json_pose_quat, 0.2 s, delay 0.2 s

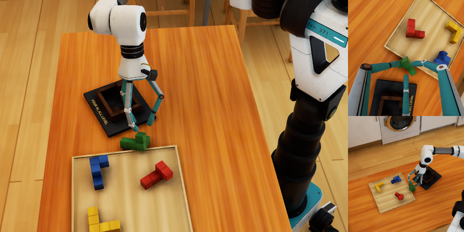R 476 -272 92, 20 28 -94, 84 -55 1, 38, tips 0 -26 199, 21 12 200, -23 13 200. Base. Camera 982 382 1050, -46 -47 -75, -72 70 0
{"arm": {"position": [0.476, -0.272, 0.092], "rotation": [0.077, -0.865, -0.470, -0.156], "gripper": 0.038, "thumb": [0.000, -0.026, 0.199], "index": [0.021, 0.012, 0.200], "middle": [-0.023, 0.013, 0.200]}, "base": [0.000, 0.000, 0.000]}

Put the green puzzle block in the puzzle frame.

{"arm": {"position": [0.480, -0.268, 0.074], "rotation": [0.085, -0.862, -0.472, -0.163], "gripper": 0.039, "thumb": [0.000, -0.027, 0.199], "index": [0.021, 0.012, 0.199], "middle": [-0.023, 0.014, 0.199]}}
